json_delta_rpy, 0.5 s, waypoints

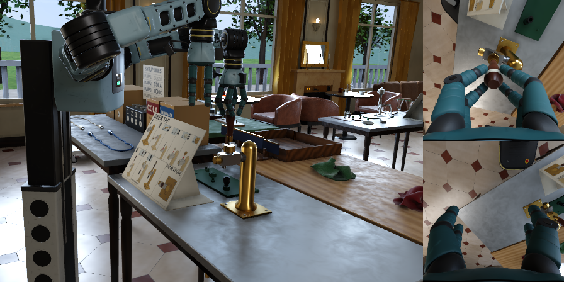R 372 -301 419, 0 0 -100, 0 100 0, 112, tips 19 -66 131, 19 66 131, -19 66 131, -19 -66 131. L 474 -20 345, 0 0 -100, 67 74 0, 18, tips 19 17 131, 19 -17 131, -19 -17 131, -19 17 131. Base. Camera 364 -1348 544, 4 98 -22, 100 -3 4

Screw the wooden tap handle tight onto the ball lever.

{"right": {"position": {"x": 0.1, "y": -0.1, "z": 0.0}, "rotation": {"roll": -0.1, "pitch": -0.1, "yaw": 0.0}, "index": {"index_x": 0.0, "index_y": -0.1, "index_z": 0.0}}, "left": {"position": {"x": 0.5, "y": 0.0, "z": 0.4}, "rotation": {"roll": -0.1, "pitch": 0.1, "yaw": 4.4}, "grip": 0.00, "thumb": {"thumb_x": 0.0, "thumb_y": -5.4, "thumb_z": -0.7}, "index": {"index_x": 0.0, "index_y": 7.6, "index_z": -1.6}, "middle": {"middle_x": 0.0, "middle_y": 8.0, "middle_z": -1.7}, "ring": {"ring_x": 0.0, "ring_y": -7.4, "ring_z": -1.7}}}
